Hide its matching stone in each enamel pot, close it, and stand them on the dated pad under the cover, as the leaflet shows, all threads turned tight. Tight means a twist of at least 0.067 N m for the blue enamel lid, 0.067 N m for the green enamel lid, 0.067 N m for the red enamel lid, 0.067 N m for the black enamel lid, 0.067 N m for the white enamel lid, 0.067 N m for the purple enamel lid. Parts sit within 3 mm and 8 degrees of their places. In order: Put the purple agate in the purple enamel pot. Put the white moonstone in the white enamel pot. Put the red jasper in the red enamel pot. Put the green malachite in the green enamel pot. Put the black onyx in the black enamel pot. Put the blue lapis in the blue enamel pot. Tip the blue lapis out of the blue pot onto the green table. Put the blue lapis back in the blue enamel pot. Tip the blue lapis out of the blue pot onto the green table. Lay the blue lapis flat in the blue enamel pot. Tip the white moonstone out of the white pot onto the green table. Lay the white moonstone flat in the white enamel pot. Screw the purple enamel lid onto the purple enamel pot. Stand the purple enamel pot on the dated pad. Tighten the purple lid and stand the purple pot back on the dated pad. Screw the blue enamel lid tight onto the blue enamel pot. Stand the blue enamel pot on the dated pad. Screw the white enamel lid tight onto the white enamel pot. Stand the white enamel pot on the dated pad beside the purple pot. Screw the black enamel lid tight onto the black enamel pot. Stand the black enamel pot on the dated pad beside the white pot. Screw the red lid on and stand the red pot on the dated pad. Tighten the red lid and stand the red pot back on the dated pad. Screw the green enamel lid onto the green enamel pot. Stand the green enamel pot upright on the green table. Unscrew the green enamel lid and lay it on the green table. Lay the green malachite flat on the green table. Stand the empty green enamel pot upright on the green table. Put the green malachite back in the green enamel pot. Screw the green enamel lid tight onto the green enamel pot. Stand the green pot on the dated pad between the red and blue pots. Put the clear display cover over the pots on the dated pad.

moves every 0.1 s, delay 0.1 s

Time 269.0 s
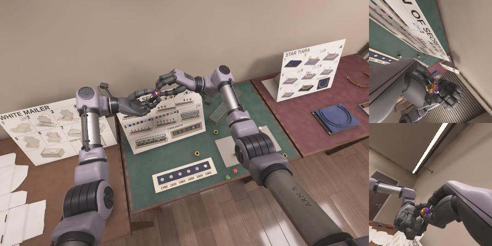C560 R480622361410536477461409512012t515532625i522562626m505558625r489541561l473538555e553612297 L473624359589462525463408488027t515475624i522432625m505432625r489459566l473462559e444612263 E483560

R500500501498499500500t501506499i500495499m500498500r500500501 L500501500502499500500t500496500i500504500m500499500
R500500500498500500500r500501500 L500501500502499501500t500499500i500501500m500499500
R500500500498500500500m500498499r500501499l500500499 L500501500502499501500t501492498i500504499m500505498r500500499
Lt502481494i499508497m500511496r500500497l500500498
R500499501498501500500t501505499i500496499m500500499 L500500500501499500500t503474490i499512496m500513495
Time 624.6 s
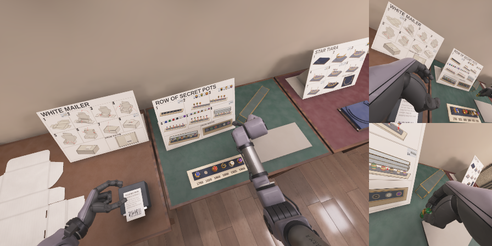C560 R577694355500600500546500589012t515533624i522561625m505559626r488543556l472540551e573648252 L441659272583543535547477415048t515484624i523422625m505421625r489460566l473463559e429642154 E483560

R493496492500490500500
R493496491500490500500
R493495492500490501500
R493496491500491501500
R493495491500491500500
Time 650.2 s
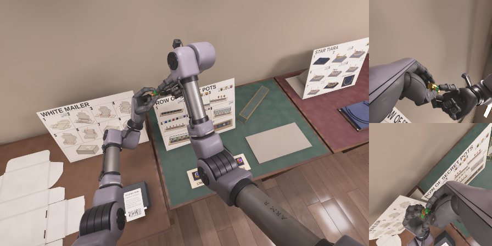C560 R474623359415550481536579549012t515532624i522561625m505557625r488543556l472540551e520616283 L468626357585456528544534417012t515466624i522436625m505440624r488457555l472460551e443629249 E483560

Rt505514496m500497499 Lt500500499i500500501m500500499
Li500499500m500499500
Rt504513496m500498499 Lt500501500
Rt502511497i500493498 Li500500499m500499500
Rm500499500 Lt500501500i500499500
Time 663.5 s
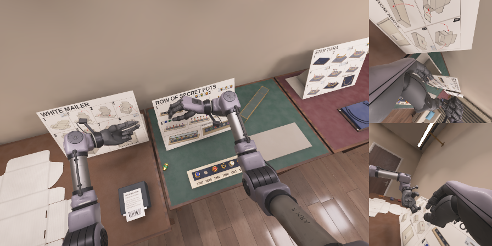C560 R485654346424563481435427519009t515534625i521559625m505559625r489540566l473537559e556636277 L441656338591482536498409459048t515485624i523422625m505422625r489460566l473462559e432637236 E483560

R520542471501505483500 L479527453513496520500
R522540470501506483500 L483522449513497521500
R525539469501507483500 L487517445513499522500
R526536468501507484500 L492510444513501522500
R528532469502508485500 L497502445514502522500
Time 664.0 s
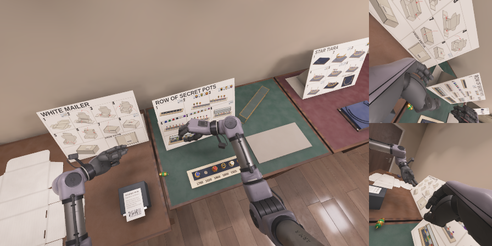C560 R498676330445583489418449526009t515535625i522559625m505559625r489540566l473537559e562647256 L432669312591508540533427440048t515485624i523422625m505422625r489460566l473462559e431649205 E483560

R529529467503508485500 L502496445514504522500
R530525467504508486500 L508491448513505520500
R530521470504508486500 L511487453512506518500
R530516471504508487500 L514484457511507516500
R528513472504508488500 L515482462510507514500
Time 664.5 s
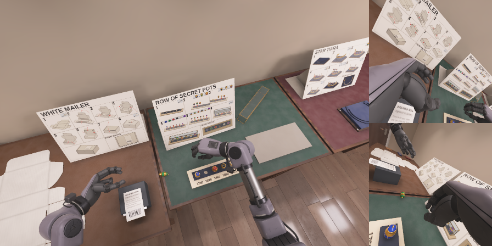C560 R514690315467594501412469537009t515535625i522559625m505559625r489540566l473537559e570653232 L435666286587533538549458424048t515485624i523422625m505422625r489460566l473462559e430649172 E483560

R526514475505507489500 L515482468509507512500
R523517478505507491500 L514483473508506509500
R514518486503504494500 L509489484505504505500
R505517495
R500512502
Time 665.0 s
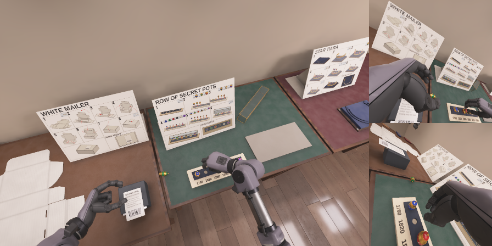C560 R525698304481598510413479544009t515535625i522559625m505559625r489540566l473537559e574652213 L441659272583543535547477415048t515485624i523422625m505422625r489460566l473462559e429642154 E483560

R500508502
hold
hold
L500500500
hold
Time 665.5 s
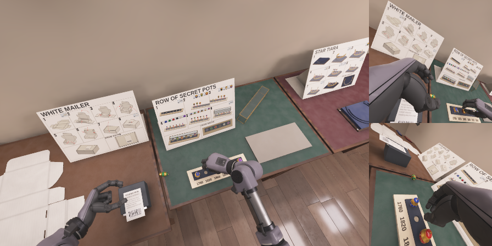C560 R525701305481598510413479544009t515535625i522559625m505559625r489540566l473537559e573652213 L441659272584543535547477415048t515485624i523422625m505422625r489460566l473462559e429642154 E483560

hold
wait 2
R500492500
R500484500
R500479500
R500481500
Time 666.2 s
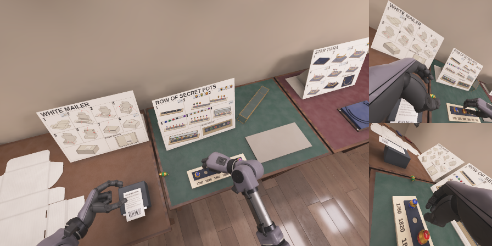C560 R526697305482598510413479544009t515535625i522559625m505559625r489540566l473537559e574652213 L441659272584543535547477415048t515485624i523422625m505422625r489460566l473462559e429642154 E483560

R500487500
hold
hold
hold
Rt500498500i500502501m500499499
Rt500489502i501513503m500493494
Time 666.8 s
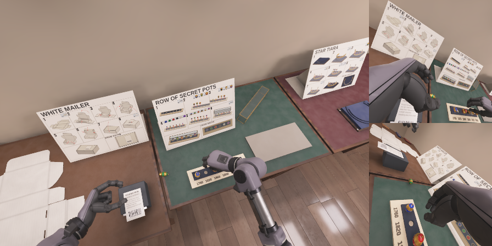C560 R526692305482598510413479544009t515535625i522559625m505559625r489540566l473537559e574652213 L441659272584543535547477415048t515485624i523422625m505422625r489460566l473462559e429642154 E483560

Rt500473502i503529503m500483476
Rt500463500i503536500m500484459
Rt500465496i503530496m500494461
Rm500501478
hold
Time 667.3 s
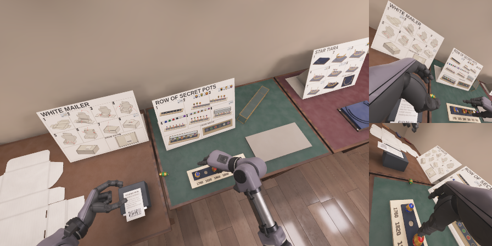C560 R526692305482598510413479544057t515497626i525598627m505541584r489540566l473537559e574652213 L441659272584543535547477415048t515485624i523422625m505422625r489460566l473462559e429642154 E483560

Rm500501496
hold
hold
hold
R500494500
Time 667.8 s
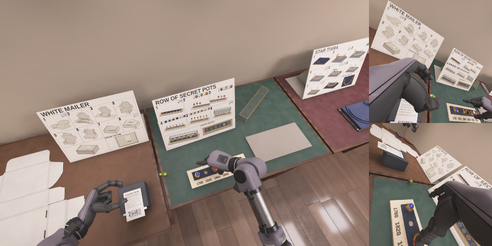C560 R526692305482598510413479544069t515488623i525600626m505544574r489540566l473537559e574652213 L441659272584543535547477415048t515485624i523422625m505422625r489460566l473462559e429642154 E483560

R500486500
R500479500
R500476500
R500477500
R500482500
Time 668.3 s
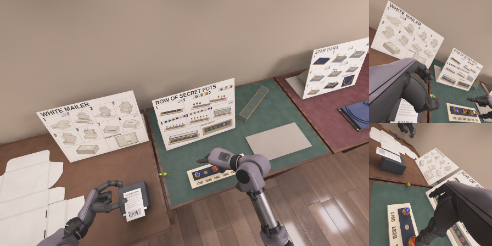C560 R525684305482598510413479544069t515488623i525600626m505544574r489540566l473537559e575652214 L441659272584543535547477415048t515485624i523422625m505422625r489460566l473462559e429642154 E483560

R500490500
hold
hold
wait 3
B500503500
B499512500
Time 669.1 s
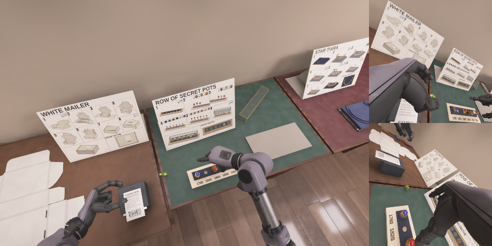C560 R526680305482598510413479544069t515488623i525600626m505544574r489540566l473537559e576652215 L441659272584543535547477415048t515485624i523422625m505422625r489460566l473462559e429642154 E483560

B497524500
R497500499 B495537500
B493548500
B492558500
B492563500
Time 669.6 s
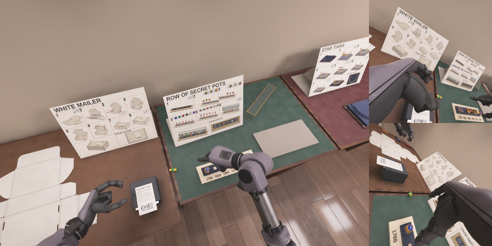C560 R525679297482598510413479544069t515488623i525600626m505544574r489540566l473537559e577651207 L440658264584543534547477415048t515485624i523422625m505422625r489460566l473462559e431641147 E483560

B492567500
B492567500
B491565500
B492561500
B493554500
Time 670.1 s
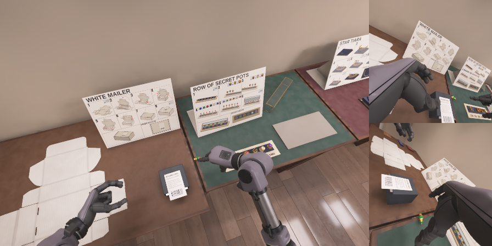C560 R524682301482598510413479544069t515488623i525600626m505544574r489540566l473537559e577654212 L440662269584543534547477415048t515485624i523422625m505422625r489460566l473462559e431644151 E483560

B494545500
B495536500
B497523500
B499511500
hold
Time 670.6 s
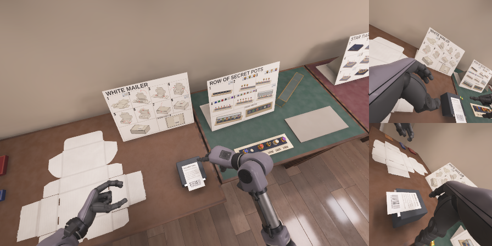C561 R528681301482598510413479545069t515488623i525600626m505544574r489540566l473537559e578653211 L443660270584543533546477414048t515485624i523422625m505422625r489460566l473462559e430643152 E483560

hold
hold
hold
hold
hold
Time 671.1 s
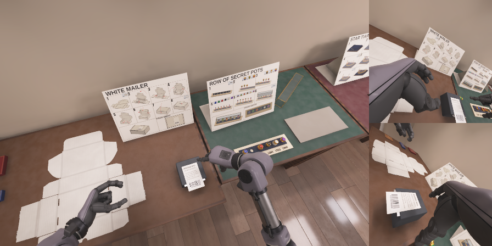C561 R529681302482598510413479545069t515488623i525600626m505544574r489540566l473537559e577653211 L444660270584543533546477414048t515485624i523422625m505422625r489460566l473462559e430643152 E483560

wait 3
R501505506496506502500t500509502i500499500
R502510512492512504500t500512502i499496500
R503515517490516506500t500514500i499494499
R504516519489518507500t501512495i500496499
R505519520488520508500t501511490i500497498
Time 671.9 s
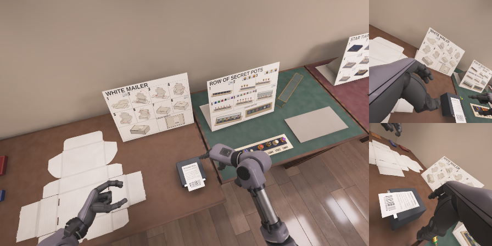C561 R529684306478597504421479558054t515500624i525594628m505544574r489540566l473537559e578653213 L444660270584543533546477414048t515485624i523422625m505422625r489460566l473462559e430643152 E483560

R507521522488521508500t500510487i500495496
R508522522488522509500t500509489i500493492
R510524522488523509500t500509494i500491489
R512526522488524509500t500509497i500491487
R513527521490523509500t500503499i500491491
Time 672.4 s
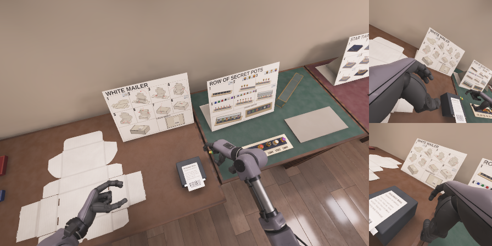C561 R532695316462592494452486587031t516517609i524583618m505544574r489540566l473537559e579653219 L444660270584543533546477414048t515485624i523422625m505422625r489460566l473462559e430643152 E483560

R514526520491522509500t500503500i499491496
R514525518491521508500t500504499i500499499r500500499
R514523516492518507500t501511498i500495498m500500498r500500498l500501498
R512519514494516506500t499500500i500498500m500500501r500501500l500501500
R508512508497510504500t500499500i500496499m500499500
